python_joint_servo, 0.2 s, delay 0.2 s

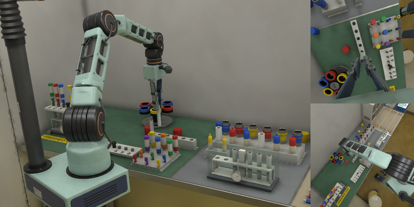R joints -40 41 -23 77 16 66 90, 552 257 1042, 0 0 -100, -96 -28 1, 15. Torso joints 408. Base. Camera -589 -1055 1640, 62 72 -32, 74 -67 -7
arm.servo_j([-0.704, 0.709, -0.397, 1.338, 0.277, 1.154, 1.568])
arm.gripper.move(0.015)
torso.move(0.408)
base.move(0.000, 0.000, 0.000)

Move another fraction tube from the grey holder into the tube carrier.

arm.servo_j([-0.657, 0.582, -0.423, 1.380, 0.239, 1.238, 1.503])
arm.gripper.move(0.013)
